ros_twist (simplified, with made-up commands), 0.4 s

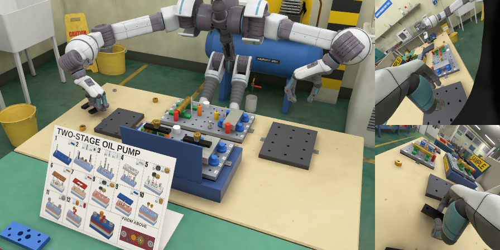R 817 -382 17, -1 1 -100, 34 94 0, 8, tips 24 37 133, 27 76 135, 9 54 86. L 717 501 197, -1 1 -100, -17 99 1, 40, tips 21 -28 153, 33 -88 155, 9 -88 155. Base. Camera 2013 506 877, -78 -29 -55, -35 94 -1

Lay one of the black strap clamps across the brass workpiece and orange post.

right_twist: {linear: {x: -0.019, y: 0.078, z: 0.171}, angular: {x: 0.00, y: -0.01, z: -0.40}}
right_gripper: {position: 0.000}
right_thumb: {thumb_x: 0.000, thumb_y: 0.000, thumb_z: 0.000}
right_index: {index_x: 0.001, index_y: -0.002, index_z: -0.001}
right_middle: {middle_x: 0.000, middle_y: 0.001, middle_z: -0.013}
left_twist: {linear: {x: 0.000, y: 0.000, z: 0.000}, angular: {x: 0.00, y: 0.00, z: 0.00}}
left_gripper: {position: 0.040}
left_thumb: {thumb_x: 0.000, thumb_y: 0.000, thumb_z: 0.000}
left_index: {index_x: 0.000, index_y: 0.000, index_z: 0.000}
left_middle: {middle_x: 0.000, middle_y: 0.000, middle_z: 0.000}
cmd_vel: {linear: {x: 0.000, y: 0.000}, angular: {z: 0.000}}
